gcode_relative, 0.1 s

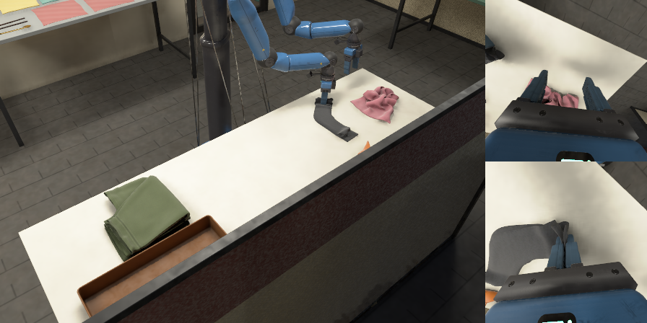R 455 24 15, 3 -12 -99, -21 97 -12, 8. L 540 218 112, 8 -4 -100, 37 93 -1, 69. Base. Camera 698 -1733 1246, -26 67 -69, 93 36 0

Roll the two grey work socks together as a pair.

T1 G91 G1 X0.4 Y-0.9 Z6.1 A-0.4 B-0.3 C0.0 S0.5
